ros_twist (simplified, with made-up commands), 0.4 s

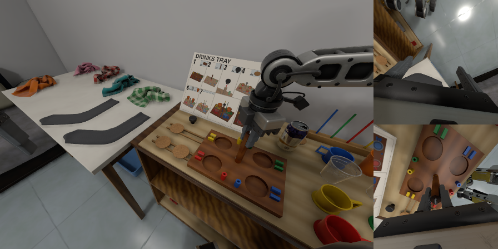R 348 -257 142, 0 0 -100, -100 4 0, 21. L 345 300 244, 0 0 -100, 0 100 0, 110. Base. Head -13 41. Camera 122 -18 443, 73 -16 -66, -22 -98 0

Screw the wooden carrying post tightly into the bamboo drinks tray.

right_twist: {linear: {x: 0.000, y: 0.000, z: 0.000}, angular: {x: 0.00, y: 0.00, z: 0.00}}
right_gripper: {position: 0.031}
left_twist: {linear: {x: 0.000, y: 0.000, z: 0.000}, angular: {x: 0.00, y: 0.00, z: 0.00}}
left_gripper: {position: 0.110}
cmd_vel: {linear: {x: 0.000, y: 0.000}, angular: {z: 0.000}}
head: {pan: 0.00, tilt: 0.00}
